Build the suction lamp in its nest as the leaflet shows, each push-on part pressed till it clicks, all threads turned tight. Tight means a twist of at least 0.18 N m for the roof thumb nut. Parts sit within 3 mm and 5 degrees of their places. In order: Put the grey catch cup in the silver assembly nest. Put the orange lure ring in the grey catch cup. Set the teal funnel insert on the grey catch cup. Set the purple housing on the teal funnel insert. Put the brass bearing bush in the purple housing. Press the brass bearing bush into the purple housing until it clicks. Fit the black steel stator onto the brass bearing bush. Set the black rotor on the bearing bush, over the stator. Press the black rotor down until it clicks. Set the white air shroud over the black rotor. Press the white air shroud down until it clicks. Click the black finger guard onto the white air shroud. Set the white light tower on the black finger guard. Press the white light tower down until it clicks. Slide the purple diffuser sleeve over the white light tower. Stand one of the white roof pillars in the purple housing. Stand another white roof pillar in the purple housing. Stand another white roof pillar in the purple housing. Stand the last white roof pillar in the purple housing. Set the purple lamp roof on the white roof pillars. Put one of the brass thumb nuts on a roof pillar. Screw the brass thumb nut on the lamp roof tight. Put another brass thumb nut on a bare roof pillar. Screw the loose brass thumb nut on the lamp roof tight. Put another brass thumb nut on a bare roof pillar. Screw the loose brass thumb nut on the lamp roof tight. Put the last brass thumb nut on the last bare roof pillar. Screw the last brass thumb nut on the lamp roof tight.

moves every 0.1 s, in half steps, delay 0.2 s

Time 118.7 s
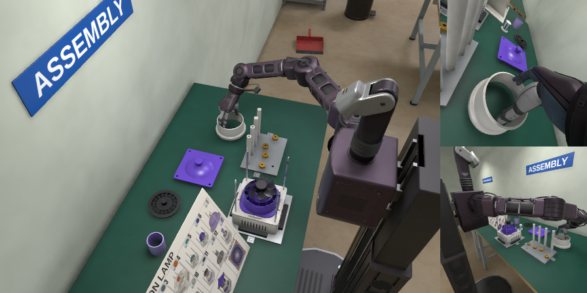C548 R500763519500600500432500427078t513494605i520586605m506585606r492534555l482533550e568698507

Rt501477489i501509496m499519494
Rt501476489i501510496m499519494
Rt501475488m499520494
Ri501511495m499521494
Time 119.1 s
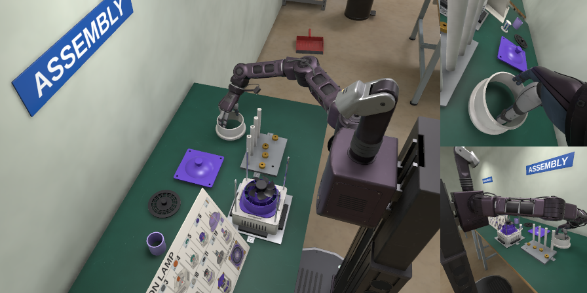C548 R500763519500600500432500427079t513495605i520586605m506585606r492534555l482533550e568698507

Rm499521494
Ri501511495m499522493
Rt502475488m498522493
Ri501512495m498523493
